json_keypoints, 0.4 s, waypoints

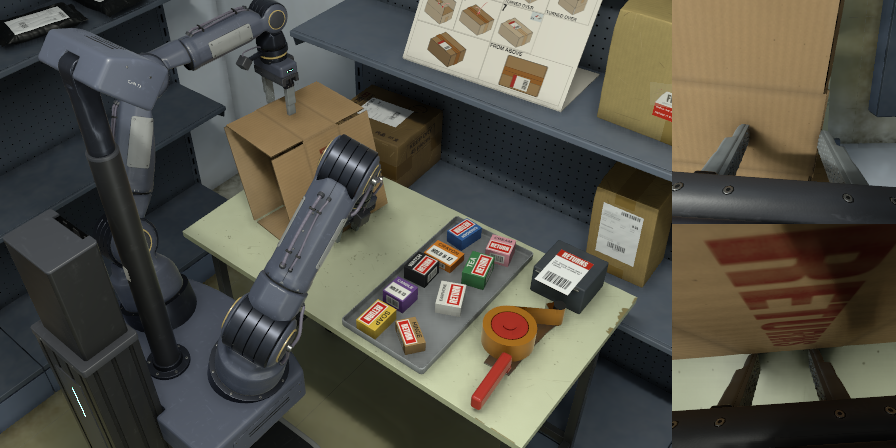R 500 -26 16, 4 29 -96, 99 -14 0, 50. L 543 201 269, -1 -4 -100, 14 99 -4, 70. Base. Camera -490 -941 1218, 54 52 -66, 66 -75 -5
{"right": {"points": [495.1, -60.9, 131.2, 465.4, -21.5, 16.3, 534.7, -31.2, 16.4]}, "left": {"points": [543.9, 205.8, 388.6, 549.3, 245.3, 266.7, 536.8, 156.0, 270.7]}, "base": [0.0, 0.0, 0.000]}

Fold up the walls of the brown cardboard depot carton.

{"right": {"points": [495.1, -58.9, 124.9, 468.0, -2.5, 16.7, 537.3, -12.2, 16.9]}, "left": {"points": [537.7, 159.6, 397.1, 542.8, 199.0, 275.2, 530.3, 110.0, 279.1]}, "base": [-0.1, 0.1, 0.000]}
